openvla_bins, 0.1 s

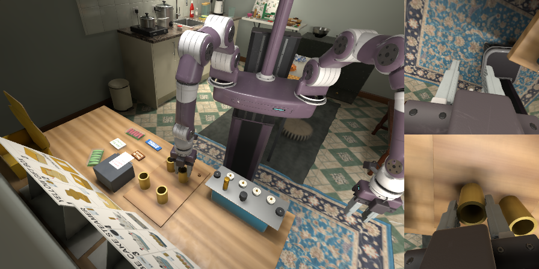R -79 157 872, -7 77 64, -96 -21 16, 42. L 486 249 646, -6 77 64, -93 -28 25, 38. Base. Camera 746, 6 -77 -64

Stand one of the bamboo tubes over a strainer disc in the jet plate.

128 122 123 128 128 128 86 128 128 128 128 128 128 102 128 128 128
